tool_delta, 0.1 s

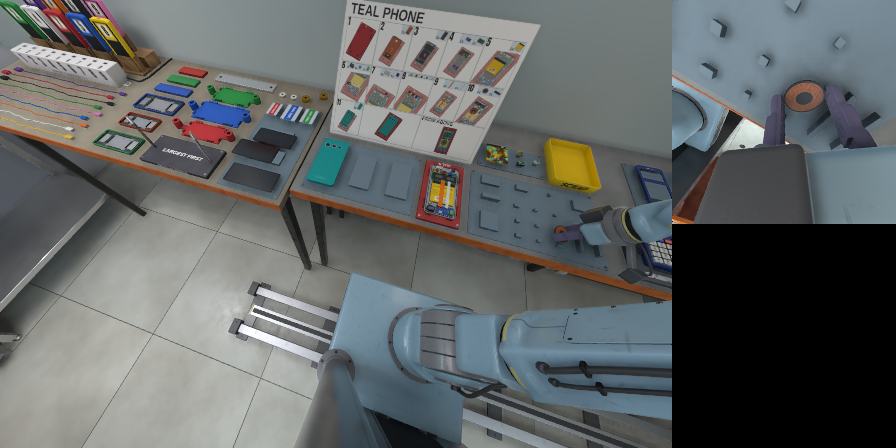R 515 468 211, -20 95 24, 89 7 45, 41. Base. Camera 1310, 0 89 46, 100 0 0

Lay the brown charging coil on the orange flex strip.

R503499490500500500499 B500500500
